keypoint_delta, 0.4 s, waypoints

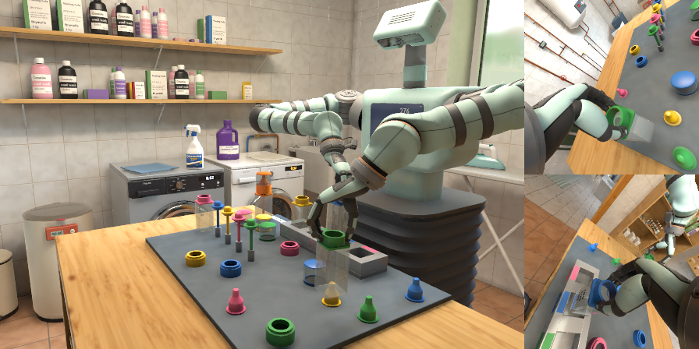R 206 247 953, -1 100 0, 14 0 -99, 33, tips 12 16 104, 17 61 106, 3 61 105. L 130 242 657, 0 100 -1, 99 0 -17, 33, tips 13 -15 104, 18 -61 105, 3 -62 105. Base. Camera 1284, 0 19 98, 100 0 0

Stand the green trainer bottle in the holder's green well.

R499500500503500484499500514t502521495i499486497m500493498 L489480554483501493520501510t502479495i500513497m500509498 B500500500
